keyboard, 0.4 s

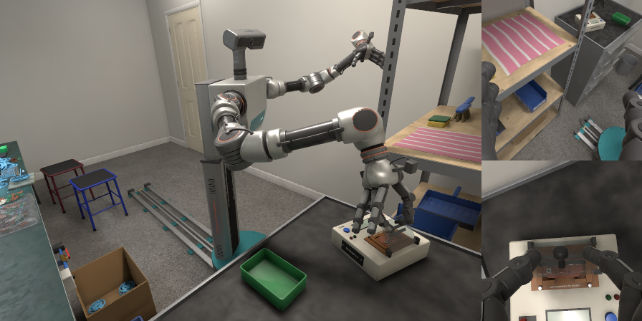R 339 384 491, 21 84 -51, -92 0 -39, 42, tips 0 -31 145, 23 103 129, 0 29 147, -23 103 129. L 621 98 1331, -11 48 -87, -99 -5 10, 126, tips 0 76 145, 23 -74 147, 0 -74 147, -23 -74 147. Base. Camera 500, -3 39 92, 100 7 0

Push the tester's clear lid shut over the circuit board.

R> a11 f25 w26 k7 l3
